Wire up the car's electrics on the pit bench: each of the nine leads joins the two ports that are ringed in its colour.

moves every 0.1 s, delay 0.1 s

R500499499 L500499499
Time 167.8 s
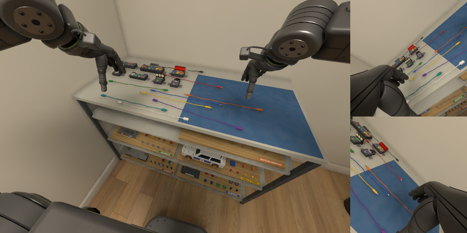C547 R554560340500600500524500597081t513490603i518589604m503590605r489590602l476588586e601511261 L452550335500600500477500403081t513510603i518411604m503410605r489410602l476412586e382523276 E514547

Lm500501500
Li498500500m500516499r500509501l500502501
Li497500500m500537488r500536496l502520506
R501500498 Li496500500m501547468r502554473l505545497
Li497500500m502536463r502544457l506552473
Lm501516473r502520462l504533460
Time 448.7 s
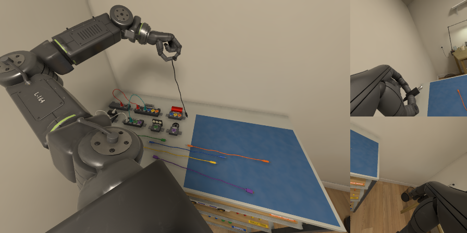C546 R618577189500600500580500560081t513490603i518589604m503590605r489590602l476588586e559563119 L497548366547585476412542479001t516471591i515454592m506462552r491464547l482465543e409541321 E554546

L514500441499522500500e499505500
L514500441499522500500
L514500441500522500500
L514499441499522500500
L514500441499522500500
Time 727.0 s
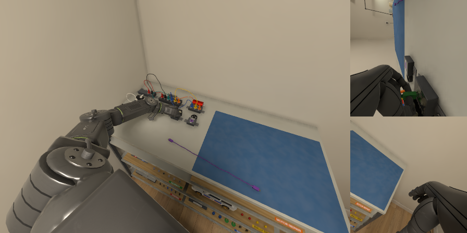C546 R624577226500600500559500581081t513490603i518589604m503590605r489590602l476588586e588563142 L498646399542566562413511548000t512470590i516454593m505462553r492464547l482465543e427589326 E537546

Le505508497
hold
L499503500
hold
L499503501
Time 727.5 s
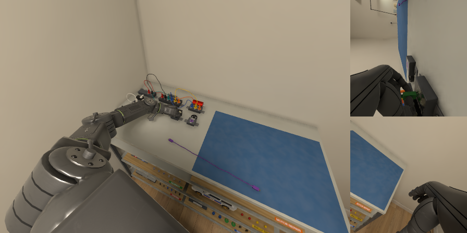C546 R624577226500600500559500581081t513490603i518589604m503590605r489590602l476588586e588563142 L498646400543566561413512548000t512470590i516454593m505462553r492464547l482465542e429591325 E537546

hold
L500503501
hold
L499503501
hold
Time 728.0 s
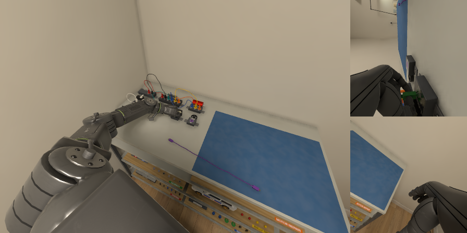C546 R624577226500600500559500581081t513490603i518589604m503590605r489590602l476588586e588563142 L499646400543566561413512548000t512470590i516454593m505462553r492464547l482465542e429591326 E537546

hold
L499504501498500497500
L498505501496500494500
L497506501
L497507500i506523480e508510497
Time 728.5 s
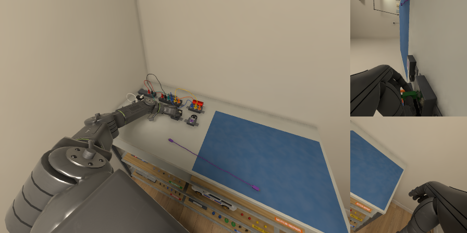C546 R624577226500600500559500581081t513490603i518589604m503590605r489590602l476588586e588563142 L498647400546566559414518547000t512470590i516454593m505462553r492464547l482465542e431592326 E537546

hold
L498507500
hold
hold
Lt507477484
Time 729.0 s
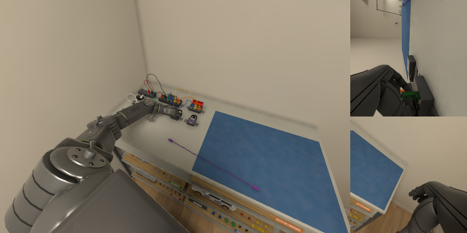C546 R624578226500600500559500581081t513490603i518589604m503590605r489590602l476588586e588563142 L498648400546566559414519547000t511470590i515454593m505462553r492464547l482465542e432594325 E537546

hold
hold
L497505500499500499500
hold
hold
hold
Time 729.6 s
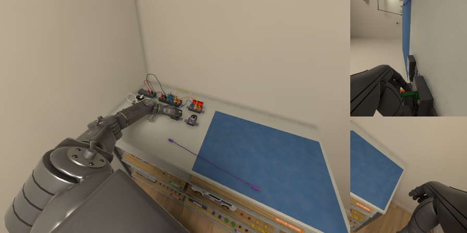C546 R624578226500600500559500581081t513490603i518589604m503590605r489590602l476588586e588563142 L498648400547566558414520547000t511470590i515454593m505462553r492464547l482465542e432594325 E537546

hold
L499502500t506479486i505520483m500500501r500500501l500500501
L500500499t504490494i502509491m500500502r500500503l500500502
L500499499t504503499i500495497m500501505r500502506l501502506
L500499499t503508502i499489499m500502507r500502507l500501504
L498497497t503510502i497488500m500501507r500502506
L497495496t501507501i498492501m500500505r500501505l500500501
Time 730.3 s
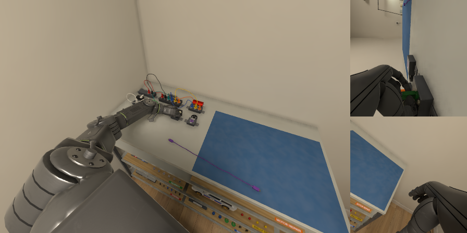C546 R624577226500600500559500581081t513490603i518589604m503590605r489590602l476588586e588563142 L498648400547566558414520547009t515476591i515445591m505464560r492466554l482467547e432594324 E537546

L497491496t500502499i499498500m500499503l501501503
L497488496r499500503
L497486496i500501500r500499500
L497486496r500500499
L498490497
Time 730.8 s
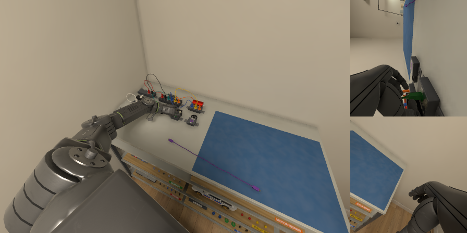C546 R624577226500600500559500581081t513490603i518589604m503590605r489590602l476588586e588563142 L497643398547566558414520547012t515478590i514443591m505463562r492466557l482468550e427592323 E537546

Lr500500499
hold
hold
L496487495t499503500i499497500
L493474489499500500500t499506500i499494500
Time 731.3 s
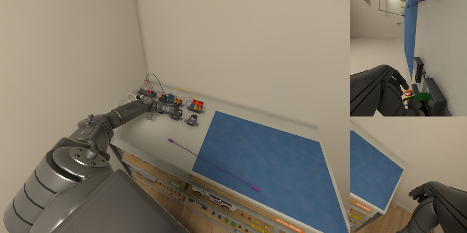C546 R624577226500600500559500581081t513490603i518589604m503590605r489590602l476588586e588563141 L496640397547566558414520547014t514479590i514442591m505463563r492466556l482468550e425591323 E537546

L496466483496497501500
L504467480491495501500e474471500
L515476479486491501500
L524485480483489501500
L529491482481488502500
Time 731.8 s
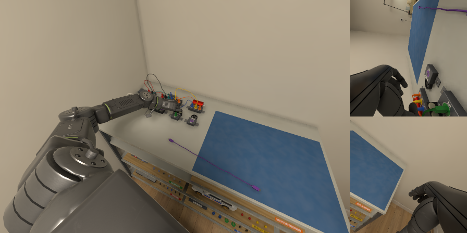C546 R624577226500600500559500581081t513490603i518589604m503590605r489590602l476588586e589563142 L500630390540575553410524536021t514484590i514437591m505463563r492466556l482468550e416580324 E537546

L531493482480488502500
L531493482480487502500
L531493482480487502500
L530493483480487502500
L531494483480487502500
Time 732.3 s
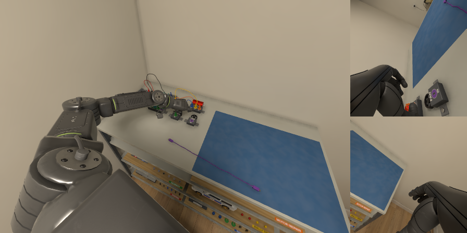C546 R624577226500600500559500581081t513490603i518589604m503590605r489590602l476588586e588563142 L514628382528590533404527509021t514484590i514437591m505463563r492466556l482468550e421575329 E537546

L531494483480487502500e519488513
L531494482480487502500
L530494483480487502500
L530495483479487502500
L530495483479487502500
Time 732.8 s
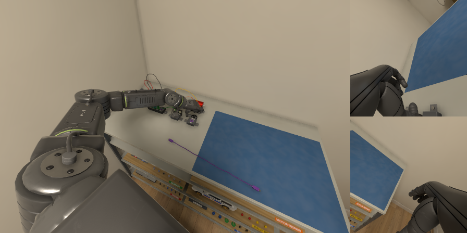C546 R624577226500600500559500581081t513490603i518589604m503590605r489590602l476588586e588563142 L526626375522597513404523485021t514484590i514437591m505463563r492466556l482468550e430571334 E537546

L530495483480487502500
L530495483480487502500
L529495483480486502500
L529495483480486502500
L529495483480487502500
